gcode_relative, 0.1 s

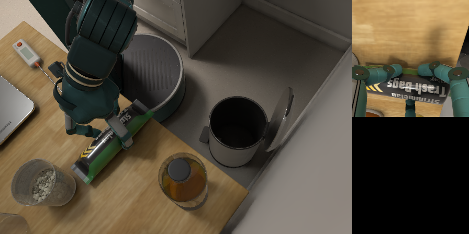R 121 -616 931, -3 -17 -99, 97 25 -8, 46, tips 0 -24 147, 20 11 147, -41 24 153. Camera 297 -823 1412, -7 41 -91, 99 -9 -12

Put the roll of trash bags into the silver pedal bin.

G91 G1 X0.0 Y0.0 Z0.0 A0.0 B0.0 C0.0 S31.2
